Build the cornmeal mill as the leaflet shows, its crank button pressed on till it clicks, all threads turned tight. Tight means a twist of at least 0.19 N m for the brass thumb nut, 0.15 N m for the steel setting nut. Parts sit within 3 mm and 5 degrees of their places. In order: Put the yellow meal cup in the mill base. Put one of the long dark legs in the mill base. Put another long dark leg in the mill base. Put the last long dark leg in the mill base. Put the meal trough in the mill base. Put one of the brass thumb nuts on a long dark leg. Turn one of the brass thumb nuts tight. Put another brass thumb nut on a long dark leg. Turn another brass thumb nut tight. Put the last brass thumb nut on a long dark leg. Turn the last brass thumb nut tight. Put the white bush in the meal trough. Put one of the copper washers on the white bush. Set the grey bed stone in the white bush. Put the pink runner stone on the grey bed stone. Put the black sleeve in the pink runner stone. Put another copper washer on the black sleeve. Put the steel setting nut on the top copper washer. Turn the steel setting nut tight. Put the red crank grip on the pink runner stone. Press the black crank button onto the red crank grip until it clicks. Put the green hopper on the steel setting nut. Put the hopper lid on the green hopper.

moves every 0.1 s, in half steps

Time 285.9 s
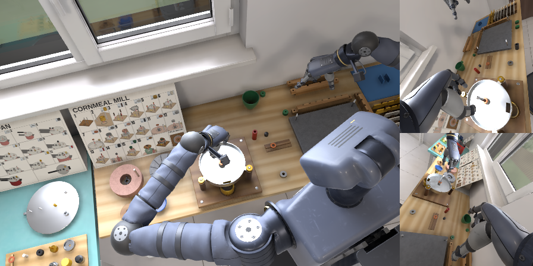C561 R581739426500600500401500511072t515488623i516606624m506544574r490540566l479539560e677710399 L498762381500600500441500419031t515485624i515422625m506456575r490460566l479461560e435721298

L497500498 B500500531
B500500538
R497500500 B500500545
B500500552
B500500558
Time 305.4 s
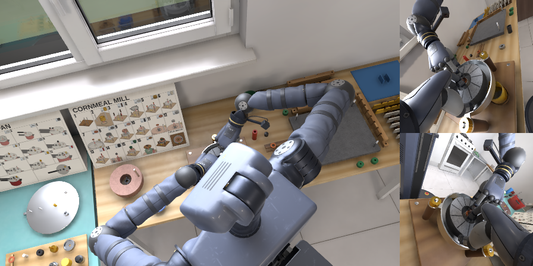C561 R506796393493600493439490421020t515523624i515570626m506545563r490543556l478542551e595725406 L491796373505599508439510421020t515477624i515429625m506455563r490457556l478458551e409751303

Rt500499500i500501500 Lt499501500i499500500
Rt500498500i500502500 Lt500502500i500498500
R500498497t500497500i500503500 L500498500t500503500i500497500
R499486498t500496500i500504500 L500486500t500504500i500497500
R500470500m500499505r500500503l501498502 L500470500t500505500i500497500m500501505r500502503l501502502
R500448500t501498500m500499506r500499504l500499503 L499448498500502500500t501503500m500501506r500503504l500501503
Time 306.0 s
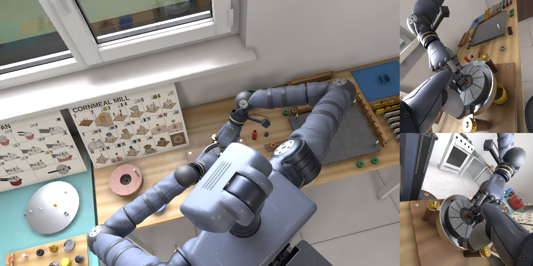C561 R507791392494600493439490421027t514518624i515576626m506544565r490543558l478541552e596724406 L491791373505600508439510421027t514482624i514424626m506456565r490458558l478459552e408750304

R497428500m500500506r500498507l500498505 L492430499m500500506r500502506l500502505
R493410501498502501500m500500506r500499504 L458430498502502499500m500500506
R486400498497504502500t500497500i500503500m500500505r499501503l500500502 L425440496503504498500t500504500i500496500m500500505r500500502
R476396496t500495500i500504500m500500504r500500502l501500502e492480509 L403458493502504496500r500500502l501500502
R462398494497502500500t500496500m500500502r500500502e477494519 L393474494502504496500m500500502r500500502
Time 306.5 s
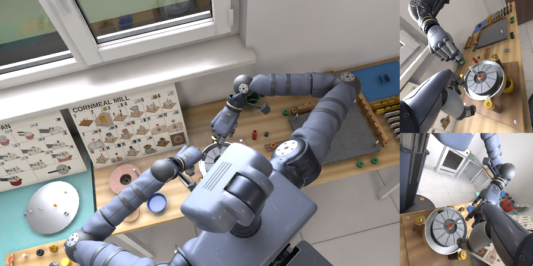C561 R503765392492599492438489423032t515515624i515579626m506544574r490541564l479540557e597717407 L474776372507599510437512423033t515486624i514420626m506456573r490460563l479461557e397738297

R449406494497504500500l500500502e456508528 L388486495502506499500r500500502
R438416496497504500500r500499501 L389494496502506499500r500500502l500500502
R424428494497502502500r500499501l500500501 L389502496500504497500
R413440493497502502500r500499501 L388506495503504498500
R401456492498504501500 L390510493503504498500
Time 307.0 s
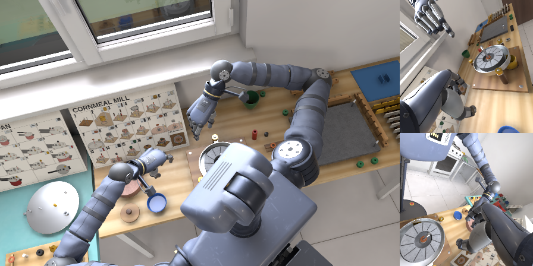C561 R483745391491599490435486425033t515513624i515580626m506544574r490540566l478540559e579722416 L444775371510599512434516427033t515486624i514420625m506456574r490460566l479461560e388730279

R397470490498504501500 L390516493502504499500
R394484490498504501500 L391522495502506499500
R394498492500504503500e396508511 L394526495502506499500
R394512492500504503500e403508503 L395530494502504499500
R396524491498504504500e408510497 L398536494503504498500
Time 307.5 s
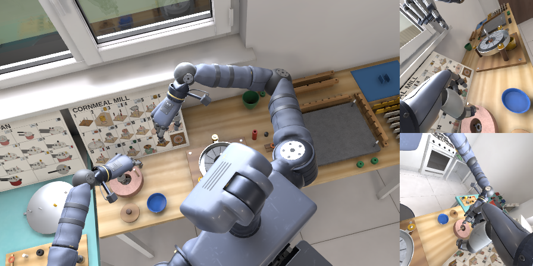C561 R453744388490599488433485427033t515513624i515580626m506544574r490540566l478540559e549725421 L415782370513598513431518430034t515486624i514420625m506456574r490460566l479461560e388732270

R400536490 L401546495503504498500
R404546492500504503500 L405554497502506499500
R407556492498504504500 L418568497502506499500
R414566495498504504500 L431576497502504499500e516526536
R419574495500504503500 L456572497e515524532
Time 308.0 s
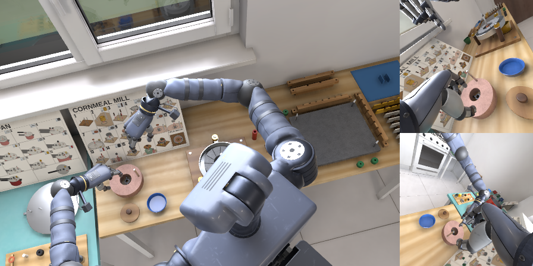C561 R428758386488598487431482430033t515513624i515580626m506544574r490540566l478540559e526731416 L392800369516598515429522433034t515486624i514420625m506456574r490460566l479461560e391739276

R427582495500504503500 L479556499501502502500e513520526
R437590494500504503500 L493532498
R446594497500504503500
R455600498498504504500
R463606499
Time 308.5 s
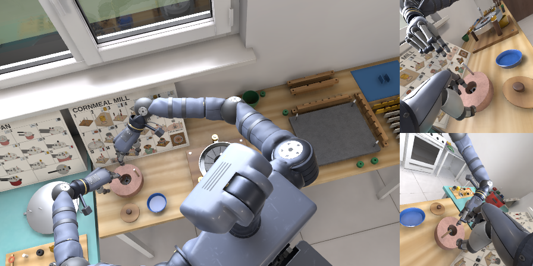C561 R412782384486598485430480432033t515513624i515580626m506544574r490540566l478540559e512740406 L391805368516598515428522434034t515486624i514420625m506456574r490460566l479461560e393742279

R474610500500504503500e477540462
R483606501501504504500e483536465
R490586500501504504500
R497562500
R501534502
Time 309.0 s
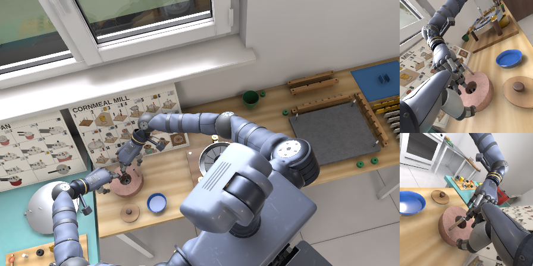C561 R408805384484598485428478434033t515513624i515580626m506544574r490540566l478540559e507749397 L391805368516598515428522434034t515486624i514420625m506456574r490460566l479461560e393742279

hold
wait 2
R500500500
L501500502
L500500503
hold
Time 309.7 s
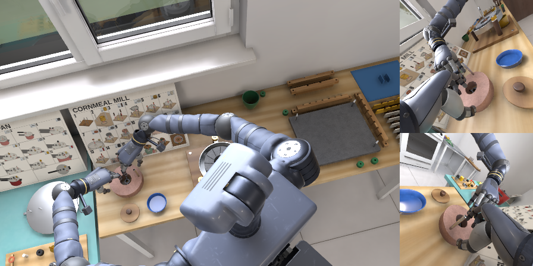C561 R408805384484598486428478434033t515513624i515580626m506544574r490540566l478540559e507750396 L391805369516598515428522434034t515486624i514420625m506456574r490460566l479461560e393742279

hold
hold
R500512500 L501510502
R500526500 L501524502
R500540500 L501540502
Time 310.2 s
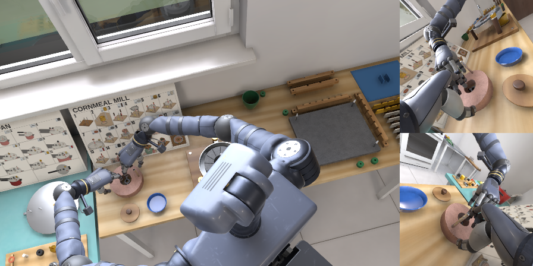C561 R408809384484598486428478434033t515513624i515580626m506544574r490540566l478540559e506751395 L391809369516598515428522434034t515486624i514420625m506456574r490460566l479461560e394743280

R498544501 L502546499
R500538500 L502538499
R500522500 L500522500
R500508500500500500500 L500510500500500500500
hold
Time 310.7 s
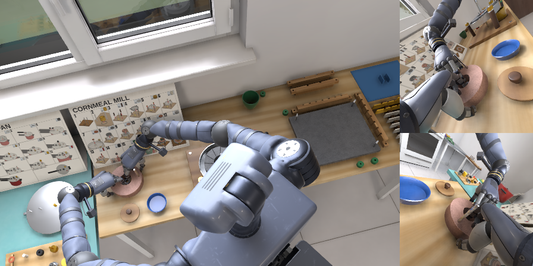C561 R408816384484598485428478434033t515513624i515580626m506544574r490540566l478540559e503753391 L391816369516598515428522434034t515486624i514420625m506456574r490460566l479461560e397747283

R500500500
Rt500504500i500495500 Lt500496500i500505500
Rt500505500 Lt500495500
Rt500505500i500494500 Lt500495500i500505500
Rt500504500i500495500 Lt500496500i500506500
Rt500504500i500498500 Lt500501500i500502500
Rt501514497i502484496m500500499r500500499 Lt501485498i502516497m500500499r500500499l500500499
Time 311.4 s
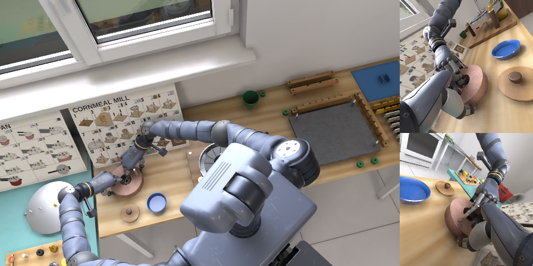C561 R408816385484598485428478434026t515518625i515574626m506544574r490540566l478540559e503753391 L391816369516598515428522434027t515483624i514426626m506456574r490460566l479461560e397747283

Rt502530491i504469489m500500497r500500497l501500498 Lt503469492i505531490m500500497r500500497l500500497
Rt504540485i506460483 Lt505458484i507541482l501500497
Rt504538486i506462484m500500497r500500497l501500497 Lt504461486i506538484m500500497r500500497
Rm500500497r500500497 Lt503463487m500500497r500500497l501499498
Rt503534489i505464487m500500497r500500497l500500498 Lt502467489i505534487m500500497l500500498
